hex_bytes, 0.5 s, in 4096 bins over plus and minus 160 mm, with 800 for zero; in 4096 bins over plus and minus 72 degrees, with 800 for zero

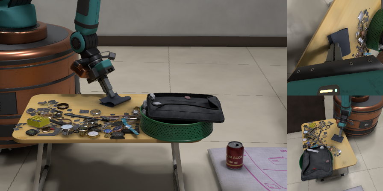R -115 623 1668, 45 83 -33, 67 -56 -48, 2. Camera 923, 0 35 94, 100 -1 0

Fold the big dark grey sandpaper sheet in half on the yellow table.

8017EC81D7F7808805FFC
